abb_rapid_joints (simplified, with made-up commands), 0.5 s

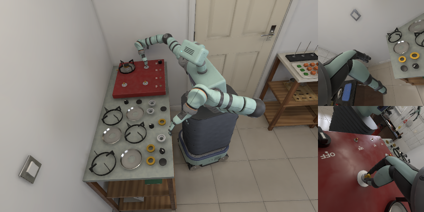R joints 69 104 -82 64 -69 114 19, 381 -580 82, -1 0 -100, -4 100 0, 2, tips 12 28 104, 13 49 106, 5 37 54. L joints 62 134 -19 106 144 -94 59, 400 427 385, 0 0 -100, -97 -25 0, 81, tips 13 10 103, 18 -89 104, 3 -90 105. Torso joints 156. Base. Camera 565 926 1118, -11 -67 -73, -96 26 -9
T_ROB_R: MoveAbsJ [69.2,104.4,-82.0,64.1,-69.2,113.5,19.2], v10, fine, tool0;
T_ROB_R: g_MoveTo 2.3;
T_ROB_R: Set_thumb [12.0,28.1,103.9];
T_ROB_R: Set_index [13.2,49.0,105.7];
T_ROB_R: Set_middle [5.3,36.9,54.2];
T_ROB_L: MoveAbsJ [62.1,133.6,-19.2,106.3,144.0,-93.6,59.0], v10, fine, tool0;
T_ROB_L: g_MoveTo 80.6;
T_ROB_L: Set_thumb [12.7,10.3,103.3];
T_ROB_L: Set_index [17.8,-89.0,104.3];
T_ROB_L: Set_middle [3.5,-89.5,105.2];
Set_torso [155.8];
Set_base [0.0,0.0,0.0];

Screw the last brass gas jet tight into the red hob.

T_ROB_R: MoveAbsJ [67.3,123.1,-89.5,90.5,-32.9,56.2,82.2], v300, fine, tool0;
T_ROB_R: g_MoveTo 0.0;
T_ROB_R: Set_thumb [13.6,38.5,100.6];
T_ROB_R: Set_index [15.3,36.6,101.3];
T_ROB_R: Set_middle [5.2,37.3,53.3];
T_ROB_L: MoveAbsJ [61.9,133.6,-18.9,106.3,144.0,-93.7,59.1], v10, fine, tool0;
Set_base [0.0,-0.2,0.0];
